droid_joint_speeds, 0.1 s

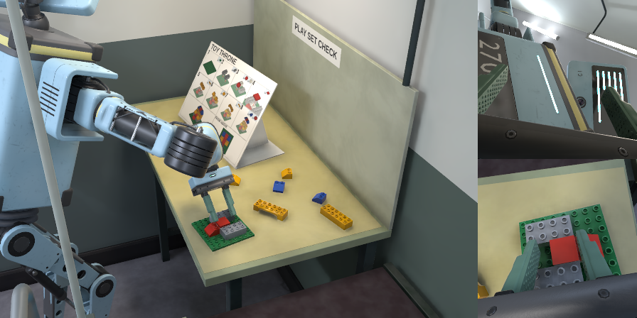R joints 90 86 -101 130 -132 107 159, 252 -532 53, -22 -67 -71, -95 31 0, 44. L joints -2 15 -2 133 135 -73 -134, 233 109 240, -4 -82 57, 63 42 65, 110. Torso joints 435. Base. Camera -590 -1353 987, 62 57 -54, 67 -74 0

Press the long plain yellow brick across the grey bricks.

[0.17, 0.06, 0.24, -0.21, 0.09, 0.05, -0.47, 0.60, 0.00, 0.00, 0.00, 0.00, 0.00, 0.00, 0.00, 0.00, 0.000, 0.000, 0.000, 0.00]
